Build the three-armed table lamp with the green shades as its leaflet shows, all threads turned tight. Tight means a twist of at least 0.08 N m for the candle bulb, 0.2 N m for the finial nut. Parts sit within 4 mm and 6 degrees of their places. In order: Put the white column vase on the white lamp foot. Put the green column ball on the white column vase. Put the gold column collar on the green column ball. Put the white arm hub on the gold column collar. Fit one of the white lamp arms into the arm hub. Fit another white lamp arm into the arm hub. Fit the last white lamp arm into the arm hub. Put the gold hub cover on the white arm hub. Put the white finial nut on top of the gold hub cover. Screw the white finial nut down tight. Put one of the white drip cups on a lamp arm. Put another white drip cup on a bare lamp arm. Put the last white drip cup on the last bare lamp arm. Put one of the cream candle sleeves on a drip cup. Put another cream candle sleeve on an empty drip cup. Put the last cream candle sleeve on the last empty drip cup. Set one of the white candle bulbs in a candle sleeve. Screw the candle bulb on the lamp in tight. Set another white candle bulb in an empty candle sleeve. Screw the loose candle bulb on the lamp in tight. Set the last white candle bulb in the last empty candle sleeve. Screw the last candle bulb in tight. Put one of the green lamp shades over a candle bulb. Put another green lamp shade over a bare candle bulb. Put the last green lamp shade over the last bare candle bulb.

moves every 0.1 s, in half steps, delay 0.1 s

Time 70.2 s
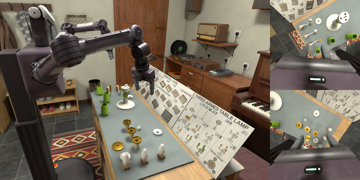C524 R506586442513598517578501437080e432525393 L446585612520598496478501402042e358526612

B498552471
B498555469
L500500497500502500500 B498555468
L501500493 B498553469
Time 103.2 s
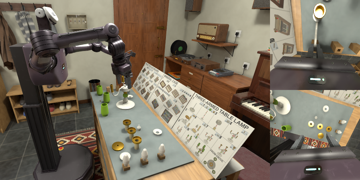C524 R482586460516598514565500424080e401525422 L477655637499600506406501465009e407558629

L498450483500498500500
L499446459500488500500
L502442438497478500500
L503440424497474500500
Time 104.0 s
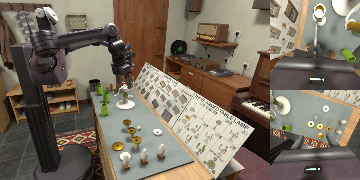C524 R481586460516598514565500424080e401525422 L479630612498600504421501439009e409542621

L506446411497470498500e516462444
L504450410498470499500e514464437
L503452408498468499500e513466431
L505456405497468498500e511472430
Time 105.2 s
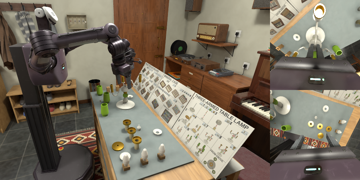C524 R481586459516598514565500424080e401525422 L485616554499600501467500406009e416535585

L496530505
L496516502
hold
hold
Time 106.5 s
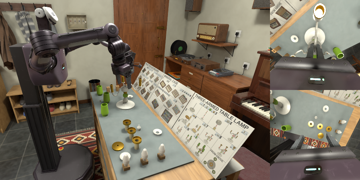C524 R481586459516598514565500424080e401525422 L485622555500600500466500406009e416537586

L494502501
L493506499501502498500
L492510501
L493510502
L496510502
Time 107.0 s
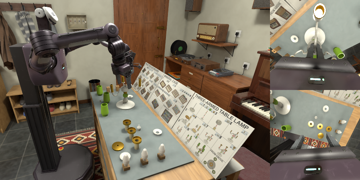C524 R481586459516598514565500424080e401525422 L484623555500600501466501406009e416537587

L496512502
L496514502
L496512502
L495512504
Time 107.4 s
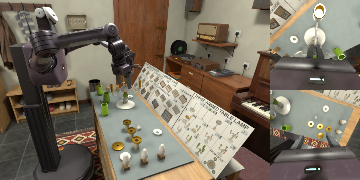C524 R481586459516598514565500424080e401525422 L484625555500600501466501406009e417539587

L495512504
L495512504
L495512504
L493512502
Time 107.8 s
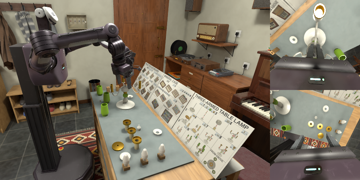C524 R481586459516598514565500424080e401525422 L484628555500600501466501406009e417540587

L494510501500500500513
hold
L495502504
hold
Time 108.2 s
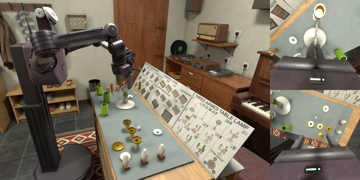C524 R481586459516598514565500424080e401525422 L484629555500600501466501406009e417541587

hold
hold
hold
hold
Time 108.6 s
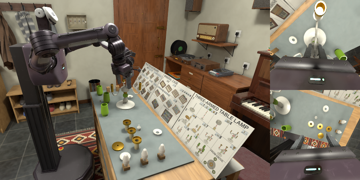C524 R481586460516598514565500424080e401525422 L484629555500600501466501406022e417541587

hold
hold
L496502499
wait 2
L496500502
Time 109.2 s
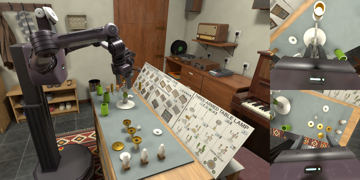C524 R481586459516598514565500424080e401525422 L484629554500600501466501406022e417541587

hold
R496502499500500500510 L496496502
R492512491 L496480502
R486526479499496502500 L495462504
R482548468498492503500 L489448517
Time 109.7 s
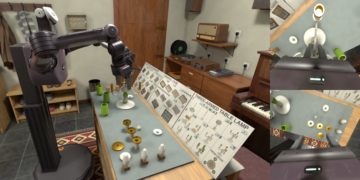C524 R480588457515598514566500425081e400527420 L484625554500600501466501406022e417539587

R480570464495488504500 L483442535498500499500
R481584465494484505500 L476446560497500498500
R484590465494482505500e508522493 L470452581498500496500e470454578
R483594466494484505500 L467458588498502493500e462456582
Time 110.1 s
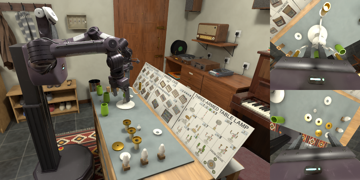C524 R477606448510599512574500433090e400534416 L480612566503600499465500406022e411529601

R483594466494484505500e511534493 L464460589498502493500
R483596466492484507500e519546495 L464460586496502495500
R486596469492482504500e520544498 L466460585496502495500
R488598470492482504500e520544500 L467464588498502496500
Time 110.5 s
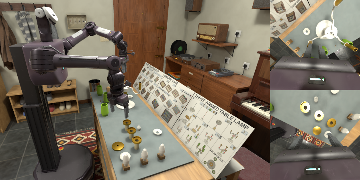C524 R474627441504600507583500444090e402543414 L473603585508600497464500407022e400522620

R488596476492484504500e520540503 L466464590498502496500
R489596479492484504500e522538507 L466466590498500493500
R491596483493484502500e523538510 L464466591498500493500
R493588487494490501500e519546508 L464466591498502496500
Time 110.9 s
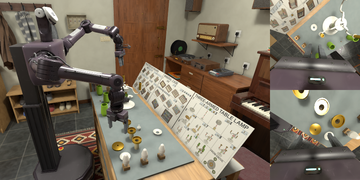C524 R472649436500600502589500455090e406552415 L466595605513599495463500407022e386520634

R495578491497494500500 L466466590496502495500
R495562494 L466470590498502493500
R498542499 L463474590499502494500
R499520502 L468476584498500496500
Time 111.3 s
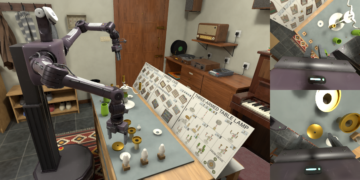C524 R472663434500600501590501457090e409559416 L458588624517598493461500408022e372522644

L471482573498500496500
R497500500 L477494556e477502510
L483502538e489498501
L492504517500500500500
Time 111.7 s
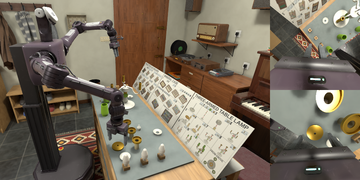C524 R472663435500600501590500457090e409559416 L453586637519598492461500408022e366523648

hold
L497502500
hold
hold
hold
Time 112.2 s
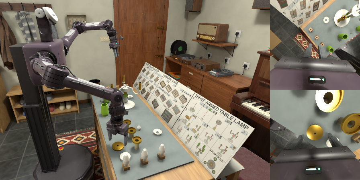C524 R472664434500600501590500457090e409559416 L453586638519598491461500408022e365524648

R499500502 L498502499
hold
hold
hold
R497520500498500499500 L496500499
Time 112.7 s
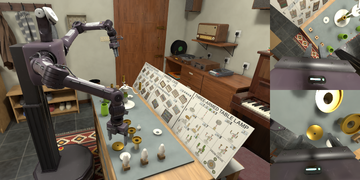C524 R472663435500600501590500457090e409559416 L454586638519598492461500408022e366524648

R497538500
R497540500
R499532502
R499520502500500500500
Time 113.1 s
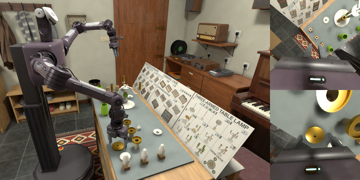C524 R472671435500600500590500457090e411562418 L453586637519598492461500408022e366523648

L497502500
hold
R497500500500500500460
R497500500500500500460
R497500500500500500460
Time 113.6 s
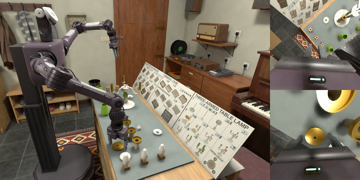C524 R472672435500600500590500457090e411562418 L453586638519598492461500408022e366524648

hold
R500502500500500500460
R499502502500500500460
R497502500498500499490
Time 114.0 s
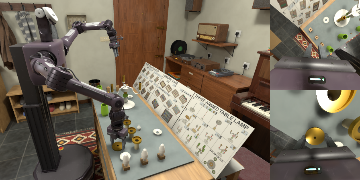C524 R472672435500600500590500457064e411562418 L453586638519598492461500408022e366523648

R497502500500500500490
R497498500500500500490
R498482506
R501460516
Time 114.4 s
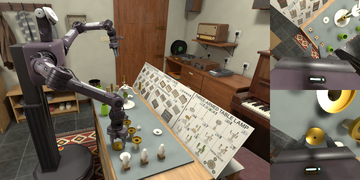C524 R472670435500600500590500457064e411562418 L454586637519598492461500408022e366524648

R500446538e503472502
R499442563
R501442580
R502446588
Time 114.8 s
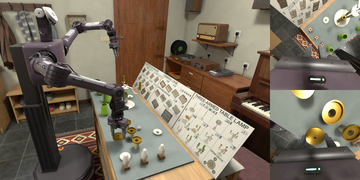C524 R472658447500600500590499457064e412557419 L453586637519598492461500408022e366523648

R503450594
R503452594
R502456595e538474545
R501458597
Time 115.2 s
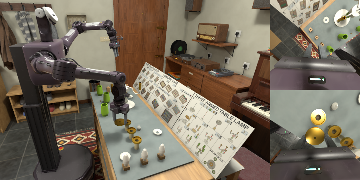C524 R473647468500600499590500457064e418552426 L454586638519598492461500408022e366523648

R501458597e540472556
R502460598e539468564
R503462596e537472567
R502464595e533468574
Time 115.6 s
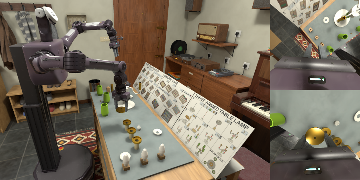C524 R474638490500600499590500457064e426546439 L453586638519598492461500408022e366523648

R503464596e528462578
R502464598e524466582
R501466597e520466589
R503466596e515472591
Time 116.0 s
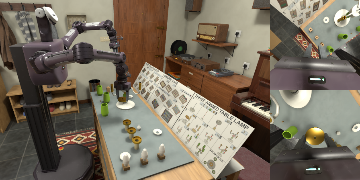C524 R475630512500600499590500457064e431539456 L453586638519598491461500408022e365523648

R502468598e511480593
R502468598e502474598
R502470598e497480602
R502472598e494494602
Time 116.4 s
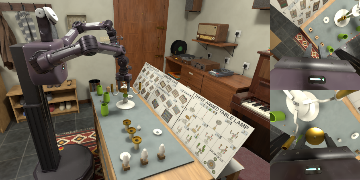C524 R476623535500600499590500457064e432534477 L453586638519598491461500408022e365523648

R502476595e491506602
R502480588e484508602
R501490570
R499502550
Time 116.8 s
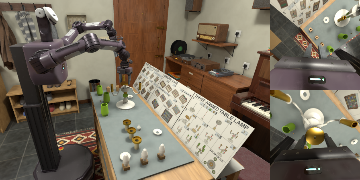C524 R477618554500600499590500457064e429535497 L453586638519598491461499408022e365523648

R499514524
R499522502
hold
R496506495
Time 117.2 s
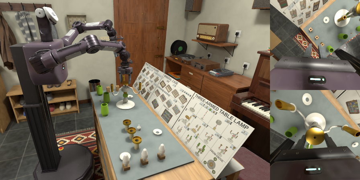C524 R477622558500600499590500457064e429538501 L454586638519598491461500408022e366523648

hold
hold
R497500498
hold
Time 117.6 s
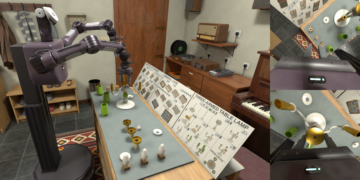C524 R477622558500600499590500457064e429538501 L453586638519598491461499408022e365523648

R498502493
R497504490502500501500
R497506490
R498508493
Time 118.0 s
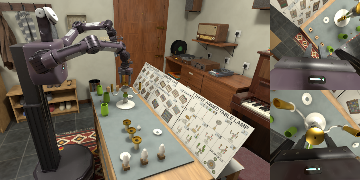C524 R477622557499600500590501457064e430538500 L453586638519598491461499408022e365523648

R496510495
R497512498
R497512498
R497512498
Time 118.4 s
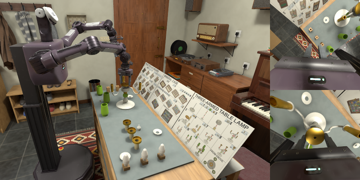C524 R477625557499600500590500457064e430539500 L453586638519598491461499408022e365523648

R496512495
R496512495
R497512498500500500518
R497510498
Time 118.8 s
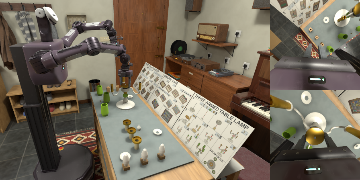C524 R477627557499600500590501457064e430541500 L453586638519598491461499408022e365523648

hold
hold
hold
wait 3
R498500493
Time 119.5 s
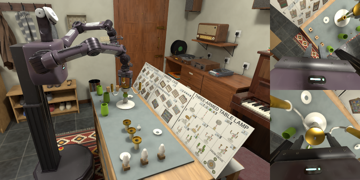C524 R477628557499600500590501457082e430541500 L453586638519598491461499408022e366523648

R496500492
hold
hold
hold
R498482496
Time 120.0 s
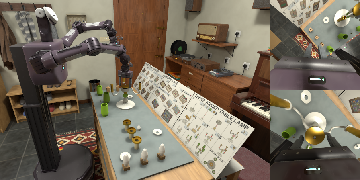C524 R477627557499600500590501457082e431541499 L453586638519598491461499408022e365523648

R498462493500500500465
R502460478
R508472458
R517498432
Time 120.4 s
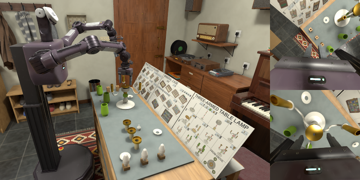C524 R478620554500600500590500457082e430536496 L453586638519598491461499408022e365523648

R525522413e513498441
R527536404e511502440
R527538407
R524540410
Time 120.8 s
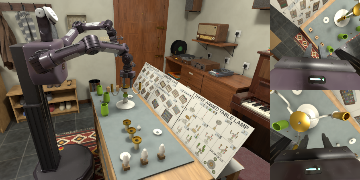C524 R484625535499600500590501457047e433537481 L454586638519598491461499408022e366523648

R524540410
R524540410
R524542410501500498500
R524544410
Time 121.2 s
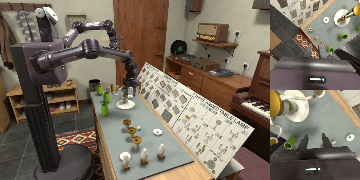C524 R490634516499600500590501457047e434541469 L453586638519598491461499408022e365523648

R524544410
R525544413e503538467
R525546413e503546470
R525548413498500499500e503544480
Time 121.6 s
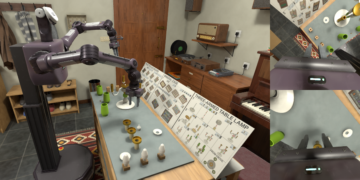C524 R496643497500600501590501457047e435549460 L453586638519598491461499408022e365523648

R524548417e503544490
R522546423e505540491
R517542432e503542500
R511536453e504536508
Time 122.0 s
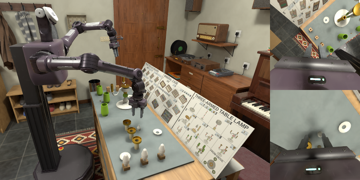C524 R502654479500600500590500457047e435558457 L453586638519598491461499408022e365524648

R505530471e503528512
R500516487
R498504496
hold
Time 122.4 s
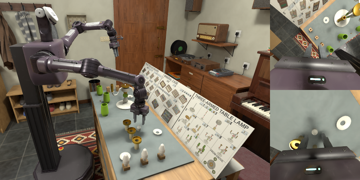C524 R504659474500600500590500457047e435561457 L454586638519598491461500408022e365523648

hold
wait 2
R497502500
R496502502
hold
